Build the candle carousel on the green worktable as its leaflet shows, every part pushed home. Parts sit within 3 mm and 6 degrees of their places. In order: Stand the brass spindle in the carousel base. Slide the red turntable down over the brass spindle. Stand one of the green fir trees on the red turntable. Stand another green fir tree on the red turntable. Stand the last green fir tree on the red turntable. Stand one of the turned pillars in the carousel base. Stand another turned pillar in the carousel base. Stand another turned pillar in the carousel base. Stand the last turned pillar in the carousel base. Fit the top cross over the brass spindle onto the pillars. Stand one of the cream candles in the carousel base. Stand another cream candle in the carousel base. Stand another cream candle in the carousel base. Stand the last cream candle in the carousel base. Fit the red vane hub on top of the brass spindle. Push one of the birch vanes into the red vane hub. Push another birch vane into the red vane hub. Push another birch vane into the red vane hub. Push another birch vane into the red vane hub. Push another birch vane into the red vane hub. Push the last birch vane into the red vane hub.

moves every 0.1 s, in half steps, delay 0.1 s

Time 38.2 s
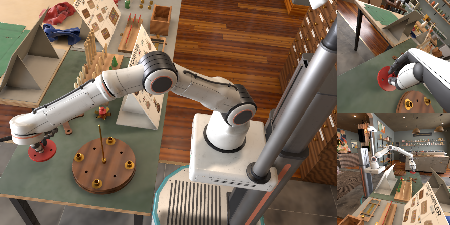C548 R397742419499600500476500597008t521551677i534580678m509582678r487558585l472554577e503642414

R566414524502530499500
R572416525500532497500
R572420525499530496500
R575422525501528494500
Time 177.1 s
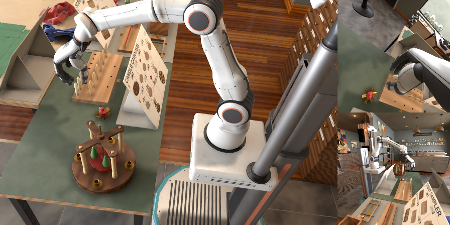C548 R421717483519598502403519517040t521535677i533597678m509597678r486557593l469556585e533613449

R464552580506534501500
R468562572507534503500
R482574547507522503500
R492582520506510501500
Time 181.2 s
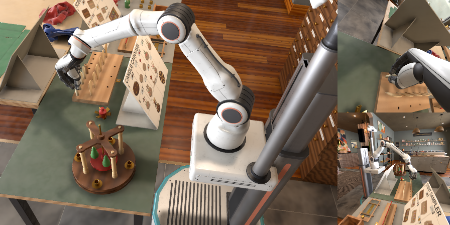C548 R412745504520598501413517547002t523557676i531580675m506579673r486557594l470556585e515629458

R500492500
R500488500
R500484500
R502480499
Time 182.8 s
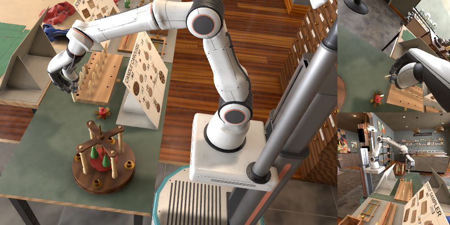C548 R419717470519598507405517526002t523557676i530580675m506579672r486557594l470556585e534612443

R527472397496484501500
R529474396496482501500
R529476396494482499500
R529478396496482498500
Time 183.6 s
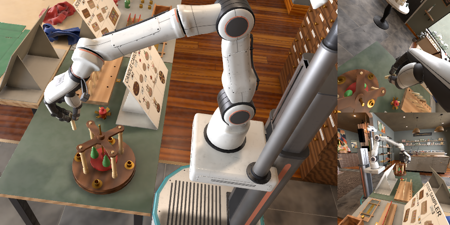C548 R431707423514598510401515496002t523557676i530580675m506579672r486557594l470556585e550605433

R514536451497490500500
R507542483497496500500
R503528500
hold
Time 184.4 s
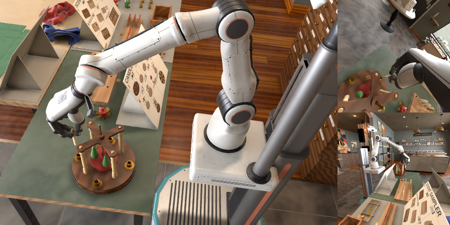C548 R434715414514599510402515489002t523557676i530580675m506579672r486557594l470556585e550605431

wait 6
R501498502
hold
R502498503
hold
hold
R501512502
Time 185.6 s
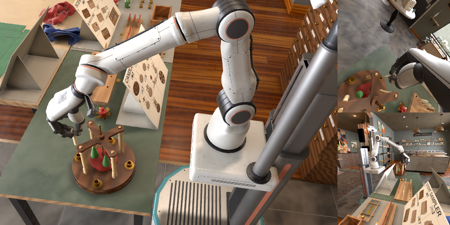C548 R434715414514599509402515489002t523557676i530580675m506579672r486557594l470556585e550605431

R501524502
R503530500
R503528500498500501500
R504530502
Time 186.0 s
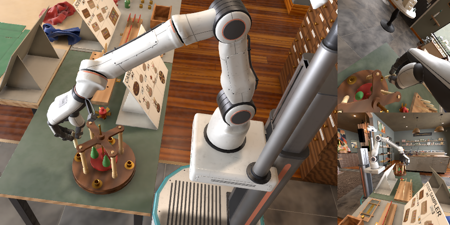C548 R434720414514599509402515489002t523557676i530580675m506579672r486557594l470556585e548606431

R502530503
R501528502
R502528503497500500500
R502530503
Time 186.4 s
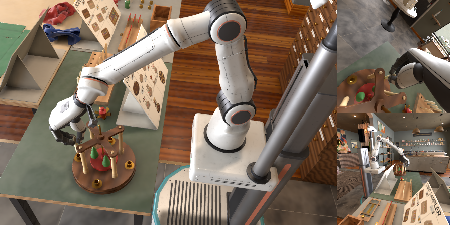C548 R434727414514599509402515489002t523557676i530580675m506579672r486557594l470556585e545607430

R504528502
R503516500
hold
hold
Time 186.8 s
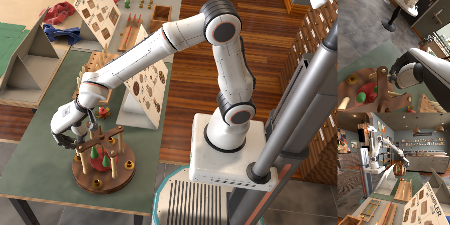C548 R434732414515599508402515489002t523557676i530580675m506579672r486557594l470556585e542608430

R501502502
R501508504
R502510503
R503510500
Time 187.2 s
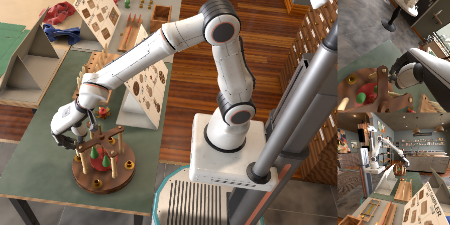C548 R434734414514599508402515489002t523557676i530580675m506579672r486557594l470556585e541608430

hold
hold
hold
hold
R503504500
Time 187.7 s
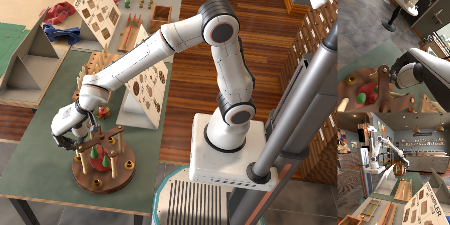C548 R434735414514599508402515489002t523557676i530580675m506579672r486557594l470556585e541608430

R503510500
R503514500
R502512503
R502508503
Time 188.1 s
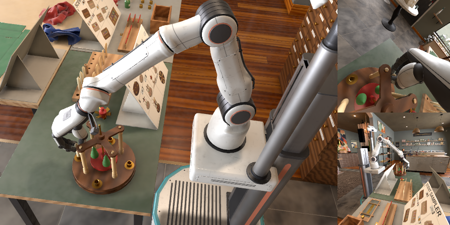C548 R434737414514599508402515489002t523557676i530581675m506579672r486557594l470556585e540609430

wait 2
R503500500t500505499i500498500m500497499
R503498500t500501500i500499500m500499500
Rt500499500i500501500m500501500
Rt500499500i500502500m500502500
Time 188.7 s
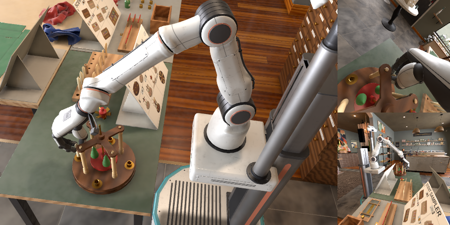C548 R434737414514599508402515489003t523555676i531580676m506579673r486557594l470556585e539609430

Rt500498500i500503500m500503500
R503494500t500497500i500503500m500503500
R503476500t499489500i501509501m501510503
R501456502i502509502m502511504
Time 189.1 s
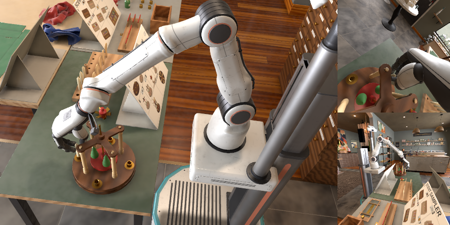C548 R434737414515599508402515489010t523552676i531584676m506583673r486557594l470556585e539609430

R493434505500502500500t499492501i502506502m502508504
R481424511497506500500i502501501m502502502
R454448533497512500500t499498500i501499500m501499501
R432482556494520499500
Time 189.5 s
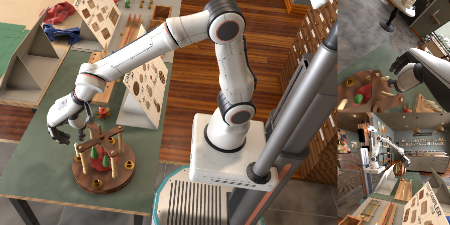C548 R430723416514599506401514492028t522542677i533592678m508592677r486557594l470556585e544607431

R433506575496522498500
R446508590497522500500
R466504600498520501500
R483500608501516502500m501500500
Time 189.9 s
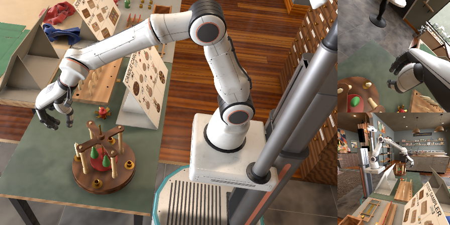C548 R417724432517599500402516507028t521542676i533591678m508591678r486557594l470556585e534611434

R496498608501514502500
R501498608503514500500
R501498608503514500500
R501500608503514500500
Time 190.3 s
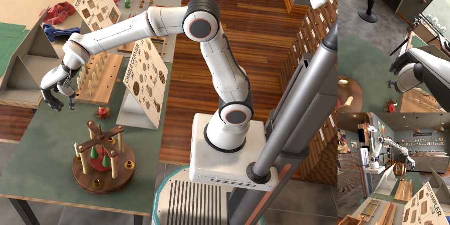C548 R416724455517599499403517518028t521542676i533591678m509591677r486557594l470556585e531613441

R499502609502516499500
R498506607502516499500
R496508608503516500500
R495508607503516500500
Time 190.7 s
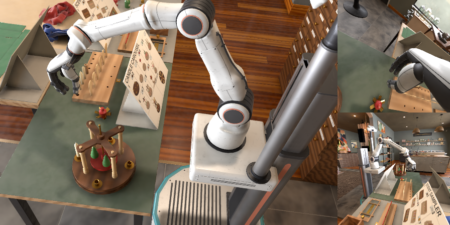C548 R415725479517598496406518529028t521542676i533591678m509591677r486557594l470556585e528616448

R495508607501516502500
R497510606501516502500
R498518604501518502500
R501530595498518501500
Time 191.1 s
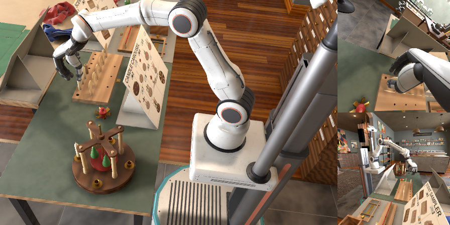C548 R413727502516598494410518540028t521542676i533591678m509591677r486557594l470556585e523621457

R504554564500512503500
R503574532
R502572506503502500500
R502552499
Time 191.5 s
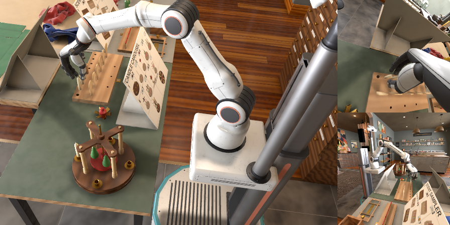C548 R414740514516598491413518547028t521542676i533591678m509591677r486557594l470556585e518628464

R502526496
R502508496
hold
hold
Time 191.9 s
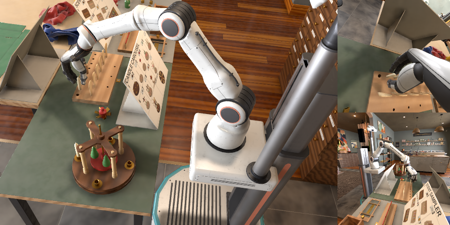C548 R413745514516598492414517547028t521542676i533591678m509591677r486557594l470556585e516631465

R502498499
hold
hold
R502498496
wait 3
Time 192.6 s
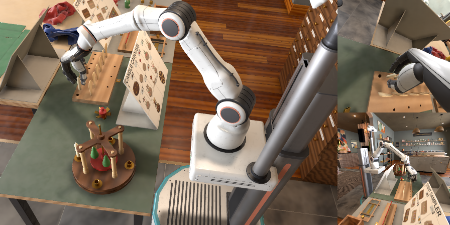C548 R413745514515598492414517547028t521542676i533591678m509591677r486557594l470556585e517630465

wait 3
R498496501
R497496502
hold
R500498500501498502500
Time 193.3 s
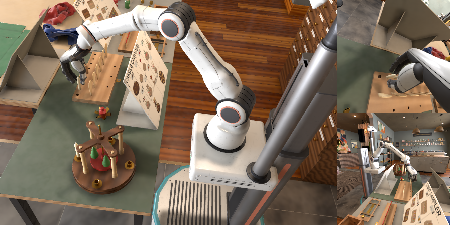C548 R413745514516598492414517547028t521542676i533591678m509591677r486557594l470556585e516631465

hold
hold
Rt500504501i498497500m499497501
Rt500506500i498494499m498494498
Rt500507499i498494498
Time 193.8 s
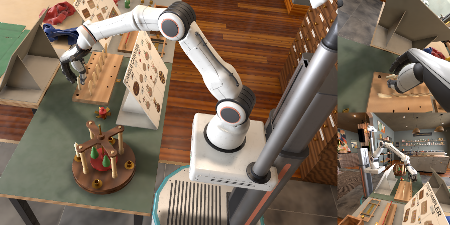C548 R413745514515599493413517546027t521542677i533590678m509591678r486557594l470556585e516631465

Rt501509498i499494498m499494497
Rt501508499i499495498m499494497
Rt501507499i499496499m499494497
Rt501507499i499496499m499495497
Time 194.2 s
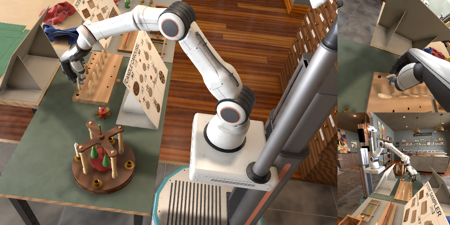C548 R413745514515599493413517546011t522551676i531583676m507584675r486557594l470556585e516631465

Rt500508499m499495498
Rt500508498i500496499m499495497
Rt499510497m500495498
R502498499t499511497i501495499m501495498
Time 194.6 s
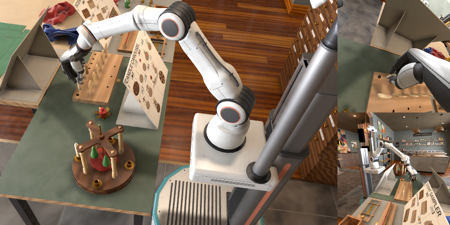C548 R413745514515599493413517546003t523556676i530581675m505579672r486557594l470556585e516631465

Rm501496499
Ri500494498
R502494499
R500488500
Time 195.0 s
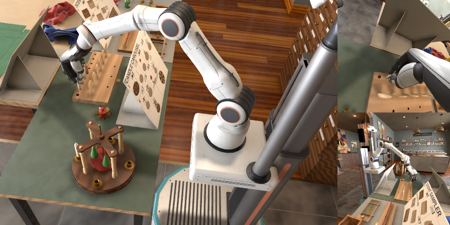C548 R413745514515599493413517546001t523557676i532580676m506579673r486557594l470556585e516631465

R500482500
R500480500
R503470500
R505458497
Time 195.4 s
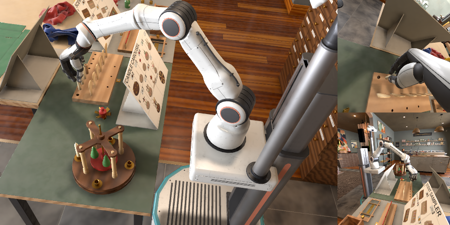C548 R412742514515599493413517546001t523557676i532580675m506579673r486557594l470556585e517630465

R508442487
R512430472
R522434445499498498500
R532442421499494496500
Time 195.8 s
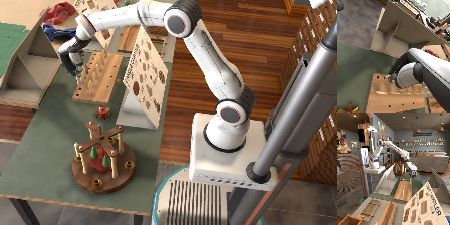C548 R414731511514599493413516547001t523557676i532580675m506579673r486557594l470556585e521624462

R540454408499494496500
R541460407500494497500
R543464405499492496500
R545464404498492497500
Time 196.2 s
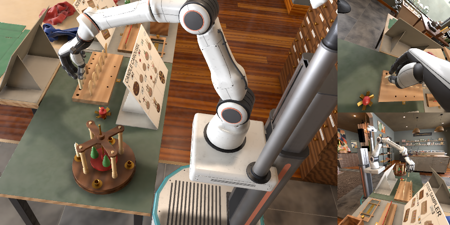C548 R422720493516599494411517543001t523557676i532580675m506579673r486557594l470556585e532614452

R547468405498492497500
R550470405498492497500
R554474407498492497500
R560476408497492500500
